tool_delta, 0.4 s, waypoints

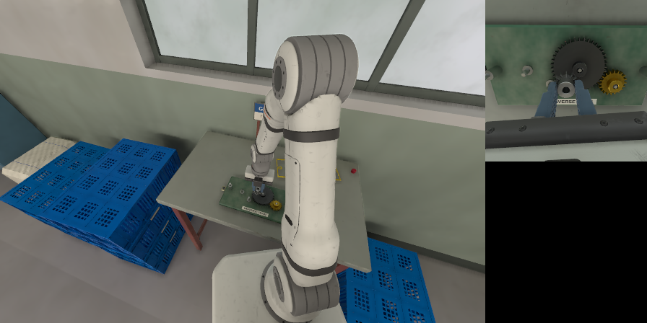R 68 661 440, 0 100 0, 97 0 -23, 25. Base. Camera 753, 0 74 67, 100 0 0

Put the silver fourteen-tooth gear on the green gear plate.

R477466513500500499475 B500500500
